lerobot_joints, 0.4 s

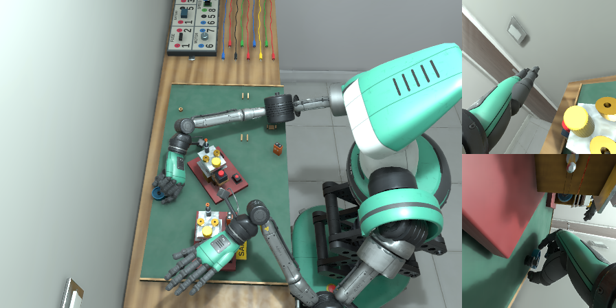R joints 79 9 -43 49 91 -62 -121, 730 33 23, 69 39 -61, -49 87 0, 37, tips 15 11 124, 15 82 125, 6 43 74, -10 40 66, -22 39 60. L joints 55 40 -26 120 -4 -107 55, 585 316 125, 36 31 -88, -67 -57 -47, 29, tips 55 -104 74, 26 -143 97, 4 -153 102, -18 -145 97, -40 -122 85. Torso joints 162. Base. Camera 485 662 1157, 2 -57 -82, -100 -3 0
{"right_j1.pos": 79.1, "right_j2.pos": 8.9, "right_j3.pos": -42.9, "right_j4.pos": 49.1, "right_j5.pos": 90.5, "right_j6.pos": -62.4, "right_j7.pos": -120.9, "right_grip.pos": 38, "right_thumb_x.pos": 14.8, "right_thumb_y.pos": 11.2, "right_thumb_z.pos": 124.4, "right_index_x.pos": 15.0, "right_index_y.pos": 82.2, "right_index_z.pos": 125.2, "right_middle_x.pos": 6.1, "right_middle_y.pos": 43.5, "right_middle_z.pos": 74.4, "right_ring_x.pos": -10.0, "right_ring_y.pos": 40.2, "right_ring_z.pos": 65.8, "right_little_x.pos": -21.7, "right_little_y.pos": 39.2, "right_little_z.pos": 59.5, "left_j1.pos": 55.1, "left_j2.pos": 40.2, "left_j3.pos": -26.5, "left_j4.pos": 120.3, "left_j5.pos": -3.7, "left_j6.pos": -106.9, "left_j7.pos": 55.3, "left_grip.pos": 30, "left_thumb_x.pos": 55.3, "left_thumb_y.pos": -104.0, "left_thumb_z.pos": 74.4, "left_index_x.pos": 26.4, "left_index_y.pos": -143.1, "left_index_z.pos": 96.9, "left_middle_x.pos": 4.2, "left_middle_y.pos": -153.2, "left_middle_z.pos": 102.0, "left_ring_x.pos": -18.0, "left_ring_y.pos": -144.8, "left_ring_z.pos": 97.5, "left_little_x.pos": -39.6, "left_little_y.pos": -122.4, "left_little_z.pos": 84.8, "t1.pos": 161.6, "forward.pos": 0.0, "left.pos": 0.0, "turn_left.pos": 0.0}

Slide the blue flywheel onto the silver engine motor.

{"right_j1.pos": 79.1, "right_j2.pos": 8.9, "right_j3.pos": -42.9, "right_j4.pos": 49.1, "right_j5.pos": 90.5, "right_j6.pos": -62.4, "right_j7.pos": -120.9, "right_grip.pos": 29, "right_thumb_x.pos": 14.9, "right_thumb_y.pos": 17.7, "right_thumb_z.pos": 124.4, "right_index_x.pos": 15.0, "right_index_y.pos": 74.9, "right_index_z.pos": 125.2, "right_middle_x.pos": 6.1, "right_middle_y.pos": 43.5, "right_middle_z.pos": 74.7, "right_ring_x.pos": -10.0, "right_ring_y.pos": 40.2, "right_ring_z.pos": 65.9, "right_little_x.pos": -21.5, "right_little_y.pos": 39.3, "right_little_z.pos": 59.5, "left_j1.pos": 55.1, "left_j2.pos": 40.2, "left_j3.pos": -26.5, "left_j4.pos": 120.3, "left_j5.pos": -3.7, "left_j6.pos": -106.9, "left_j7.pos": 55.3, "left_grip.pos": 31, "left_thumb_x.pos": 55.3, "left_thumb_y.pos": -104.1, "left_thumb_z.pos": 74.3, "left_index_x.pos": 26.4, "left_index_y.pos": -143.1, "left_index_z.pos": 96.9, "left_middle_x.pos": 4.4, "left_middle_y.pos": -153.0, "left_middle_z.pos": 102.2, "left_ring_x.pos": -18.0, "left_ring_y.pos": -144.8, "left_ring_z.pos": 97.4, "left_little_x.pos": -39.6, "left_little_y.pos": -122.4, "left_little_z.pos": 84.8, "t1.pos": 161.6, "forward.pos": 0.0, "left.pos": 0.1, "turn_left.pos": 0.0}
